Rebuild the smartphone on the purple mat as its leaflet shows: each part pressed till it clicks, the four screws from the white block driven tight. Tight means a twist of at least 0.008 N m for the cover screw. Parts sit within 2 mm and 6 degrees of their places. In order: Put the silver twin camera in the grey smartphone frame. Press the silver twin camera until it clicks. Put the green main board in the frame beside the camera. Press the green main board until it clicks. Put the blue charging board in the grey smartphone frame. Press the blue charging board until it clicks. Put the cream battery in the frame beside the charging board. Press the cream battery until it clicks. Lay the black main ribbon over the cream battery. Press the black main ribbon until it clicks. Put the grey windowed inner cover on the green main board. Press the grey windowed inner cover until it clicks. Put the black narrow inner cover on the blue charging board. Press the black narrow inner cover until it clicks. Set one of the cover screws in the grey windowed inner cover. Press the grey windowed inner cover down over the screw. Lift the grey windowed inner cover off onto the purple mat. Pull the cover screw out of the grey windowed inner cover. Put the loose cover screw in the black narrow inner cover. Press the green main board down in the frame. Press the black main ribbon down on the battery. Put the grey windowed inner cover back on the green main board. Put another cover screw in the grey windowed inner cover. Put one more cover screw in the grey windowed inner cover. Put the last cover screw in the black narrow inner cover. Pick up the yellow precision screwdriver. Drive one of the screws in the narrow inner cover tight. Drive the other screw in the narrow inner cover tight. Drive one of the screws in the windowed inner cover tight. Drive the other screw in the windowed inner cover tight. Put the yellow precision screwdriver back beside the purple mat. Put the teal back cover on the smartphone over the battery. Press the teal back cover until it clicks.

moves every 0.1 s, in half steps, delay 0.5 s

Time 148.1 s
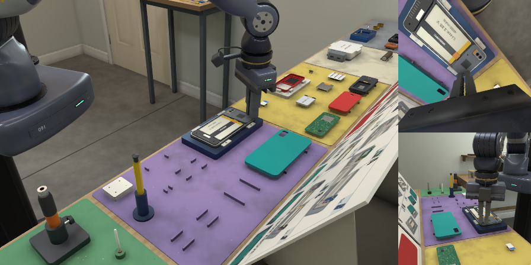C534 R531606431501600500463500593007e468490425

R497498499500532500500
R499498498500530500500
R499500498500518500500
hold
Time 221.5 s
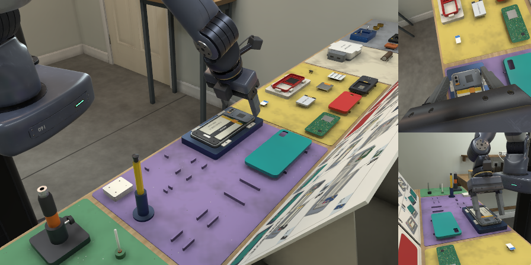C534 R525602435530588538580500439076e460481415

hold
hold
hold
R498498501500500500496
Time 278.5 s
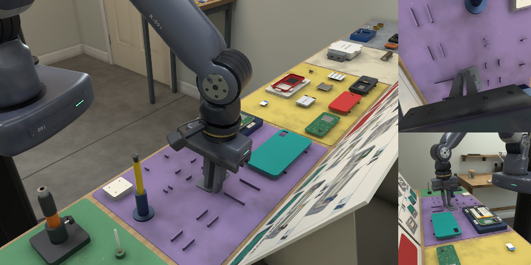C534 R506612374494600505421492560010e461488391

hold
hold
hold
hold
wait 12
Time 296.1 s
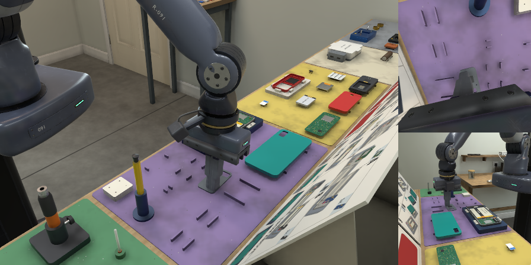C534 R506612374495600492417500556000e461486395

hold
R499500498
R498498501
hold
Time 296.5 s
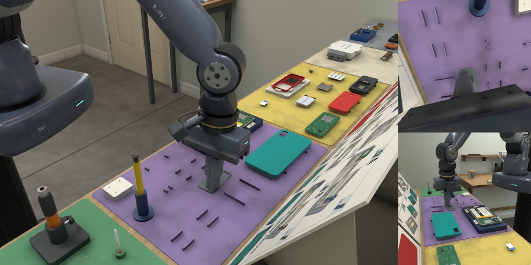C534 R506611374495600492417500556000e461486395

hold
hold
R499500498500500500514
R497500499500500500509
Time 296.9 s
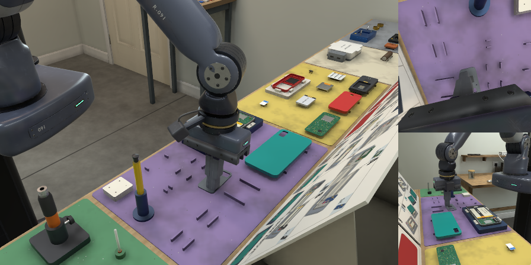C534 R506611374495600493417500556000e461486395

hold
R498498501
hold
hold
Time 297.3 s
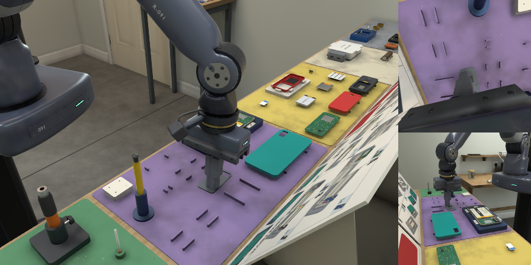C534 R506611374495600493417500556000e461486395

hold
hold
hold
hold
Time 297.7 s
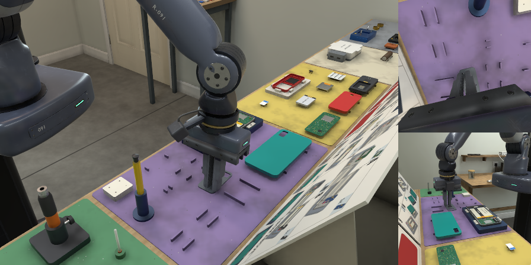C534 R506611374495600493417500556008e461486395

hold
hold
hold
R499496498500496500500
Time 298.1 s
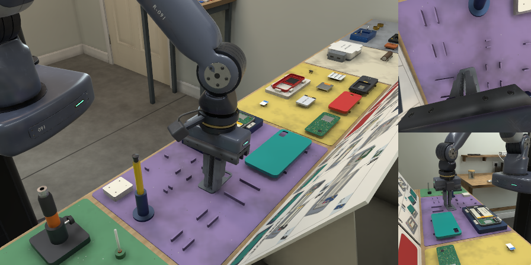C534 R506611374495600493417500556008e461486395

R500494500500490500540
R501494502502474499540
R502492506504454499540
R503494508504438499540
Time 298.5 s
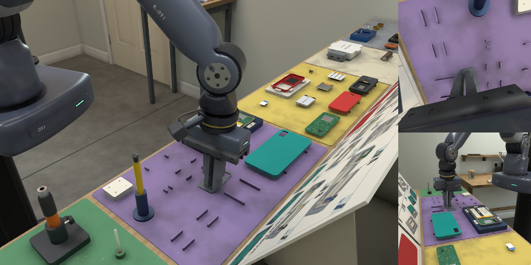C534 R506611374495600493417500556008e461486395

R503496509504426501540
R503498509505420503533
R503498509504420501500
R504500511504420501500
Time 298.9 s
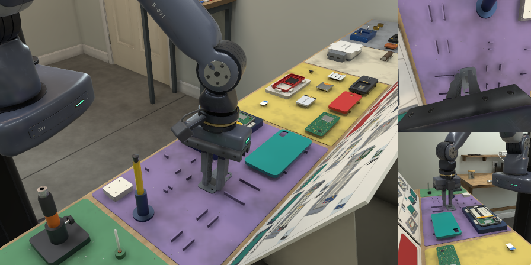C534 R507611375496600493410499543022e460485395

R504500511505420503500
R505502509504424505500
R504502507501432504500
R502500506501450502500
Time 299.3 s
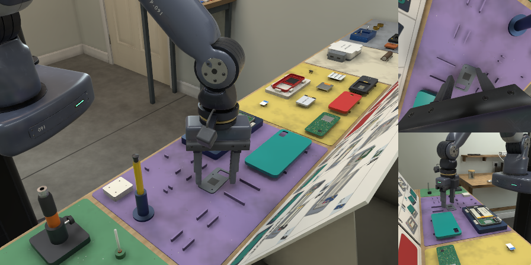C534 R508610377499600495401498488058e460484396

R499500504503466501500
R499500503503482501500
hold
hold
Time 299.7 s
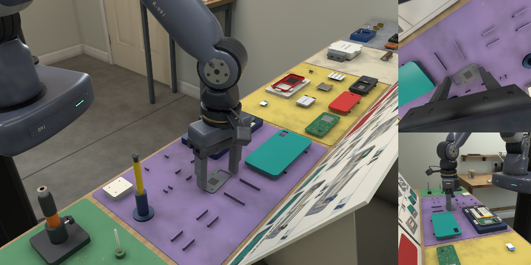C534 R509610379498600497425497434069e460485396

hold
hold
hold
hold
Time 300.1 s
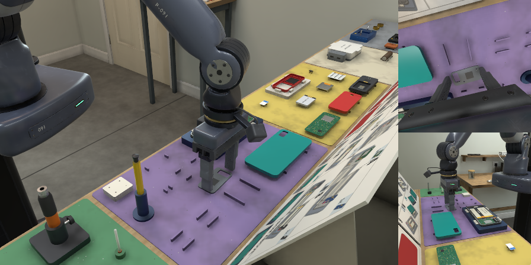C534 R510611380498600498441497419069e461486397

hold
hold
R497500499
R497502499497500499500
R498504501
hold
R497502499
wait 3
